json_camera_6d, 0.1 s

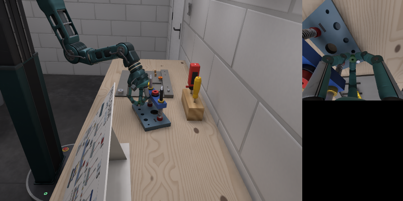R -54 5 944, 1 85 52, -78 -32 54, 15, tips 0 -15 152, 14 8 152, -14 8 152. Base. Camera 547, 4 -86 -51
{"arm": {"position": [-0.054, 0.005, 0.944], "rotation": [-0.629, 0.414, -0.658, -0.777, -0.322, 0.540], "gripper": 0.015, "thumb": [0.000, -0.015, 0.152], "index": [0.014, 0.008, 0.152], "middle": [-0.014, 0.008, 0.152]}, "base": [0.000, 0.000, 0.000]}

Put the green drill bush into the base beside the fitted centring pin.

{"arm": {"position": [-0.054, 0.006, 0.946], "rotation": [-0.630, 0.413, -0.658, -0.777, -0.319, 0.543], "gripper": 0.001, "thumb": [0.000, -0.006, 0.148], "index": [0.002, 0.001, 0.145], "middle": [0.000, 0.000, 0.144]}, "base": [0.000, 0.000, 0.000]}
